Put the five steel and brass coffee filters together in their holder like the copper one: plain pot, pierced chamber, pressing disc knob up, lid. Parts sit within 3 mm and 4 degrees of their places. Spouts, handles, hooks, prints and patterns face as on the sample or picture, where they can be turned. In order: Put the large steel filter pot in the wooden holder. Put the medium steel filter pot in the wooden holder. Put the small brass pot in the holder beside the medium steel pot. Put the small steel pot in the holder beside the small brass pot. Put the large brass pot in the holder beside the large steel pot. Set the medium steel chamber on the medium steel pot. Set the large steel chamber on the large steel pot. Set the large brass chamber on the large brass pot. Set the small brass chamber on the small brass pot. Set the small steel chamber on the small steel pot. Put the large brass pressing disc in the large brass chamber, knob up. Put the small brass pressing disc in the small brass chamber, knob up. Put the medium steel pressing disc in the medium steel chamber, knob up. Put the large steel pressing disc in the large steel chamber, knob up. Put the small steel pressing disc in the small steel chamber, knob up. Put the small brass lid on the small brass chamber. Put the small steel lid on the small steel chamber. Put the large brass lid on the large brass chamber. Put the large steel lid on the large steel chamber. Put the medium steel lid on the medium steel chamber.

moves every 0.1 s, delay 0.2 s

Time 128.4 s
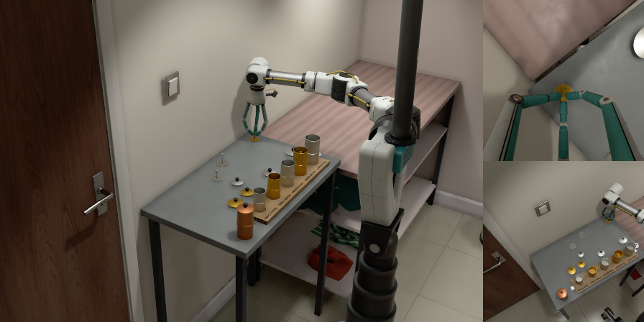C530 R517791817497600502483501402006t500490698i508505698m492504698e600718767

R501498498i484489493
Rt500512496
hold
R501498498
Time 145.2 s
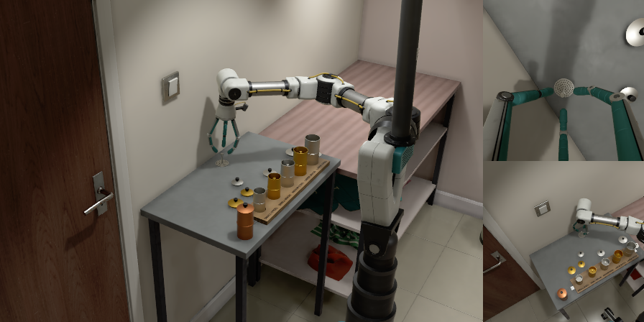C530 R485783767492600505495505400044t500472699i524514700m476514699e583716760

hold
hold
hold
hold
hold
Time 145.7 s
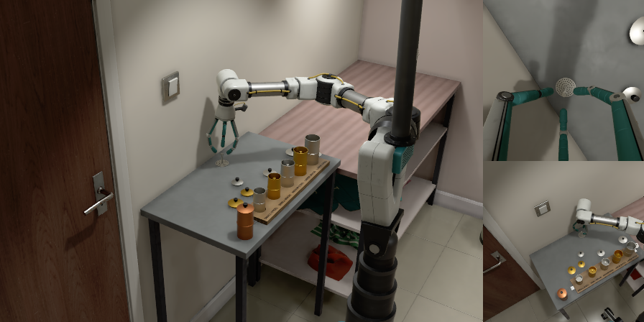C530 R484783767491599506495505400044t500472699i524514700m476514699e583717760

hold
R500508498t500505500i495497500m505497500
R501517498t500511500i490494500m509495500
R501517498t500512500i489494500m510494500
R501510499t500512500i489494500m510494500
Rt500501499i498499499m502499499
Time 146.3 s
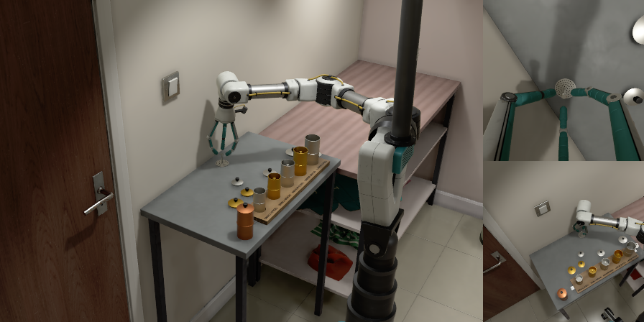C530 R484787767491599506495505400024t500482699i516509700m483509699e583719760

Rt500506498i492495497m508495497
Rt500504500i497498500m503498500
Rt500502501i498499501m502499501
Rt500499500i499500500m500500501
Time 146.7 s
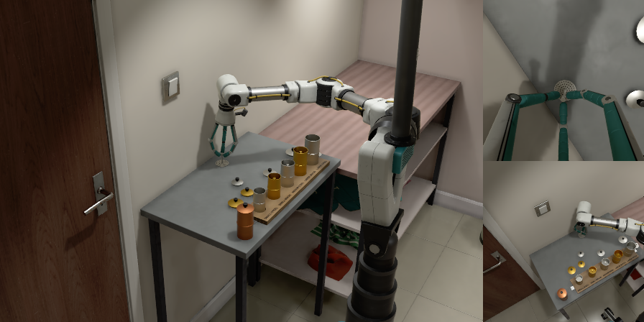C530 R485788767491599506495505400009t500488698i509505698m490505698e583719760

Rt500504497i491495496m508495496
Rt500511495i485491493m515492493
Rt500512496i485491493m516491493
R506496498t500511496
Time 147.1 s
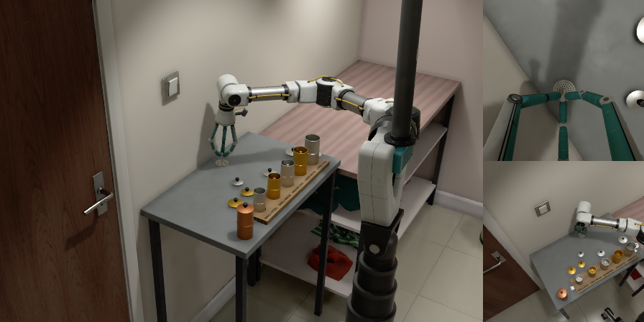C530 R485788767491599506495505400007t500489698i507504698m491505698e583719760

R515491498
R529484498m514492494
R542477497499500500500
R552472497
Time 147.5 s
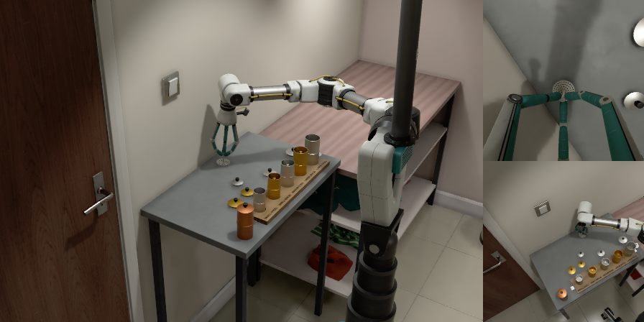C530 R488786767491599506495506400006t500489697i507504698m492505698e587719762

R558470497498500499500e553487520
R560469497
R561468496
R562468496498500499500
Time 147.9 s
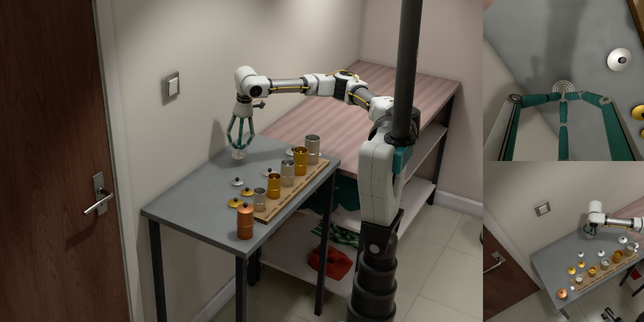C530 R506777766491599505495504400006t500489697i507504698m492505698e604715769

R562469496
R562469497
R561470497
R561469497498500499500
